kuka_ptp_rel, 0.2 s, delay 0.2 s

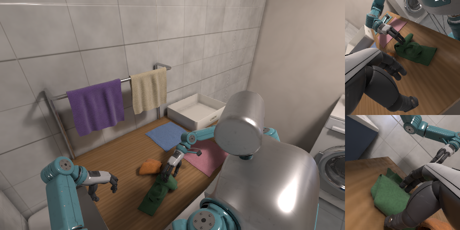R joints 73 37 -73 112 96 -41 -34, 431 25 39, -1 41 -91, -3 91 41, 66, tips 15 6 125, 21 87 126, 4 87 125. L joints 84 53 -46 80 110 -105 -69, 517 318 143, 0 1 -100, 18 98 1, 50, tips 15 -14 124, 21 -79 126, 4 -79 125. Torso joints 185. Base. Camera 30 456 762, 57 -64 -51, -75 -66 -1

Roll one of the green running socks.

R: PTP_REL {A1 -0.12, A2 -0.12, A3 -0.04, A4 -0.22, A5 -0.01, A6 0.03, A7 -0.20}
R: GRIP(65.7)
L: PTP_REL {A1 0.01, A2 -0.03, A3 -0.01, A4 -0.11, A5 -0.02, A6 -0.03, A7 -0.07}
L: GRIP(50.4)
